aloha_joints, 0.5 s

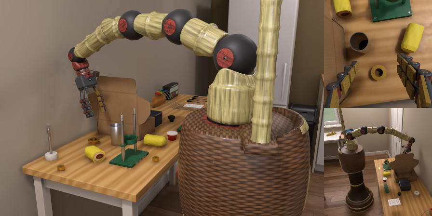R joints 31 68 10 37 -5 84 -10, 658 -405 1035, -32 10 -94, 34 94 -2, 82. Torso joints 412. Base. Camera 82 917 1432, 18 -95 -26, -98 -19 -1
[0.545, 1.181, 0.174, 0.640, -0.084, 1.473, -0.174, 0.62, 0.412, 0.000, 0.000, 0.000]

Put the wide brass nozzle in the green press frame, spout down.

[0.554, 1.153, 0.301, 0.707, -0.051, 0.996, -0.897, 0.62, 0.412, 0.000, 0.000, 0.000]
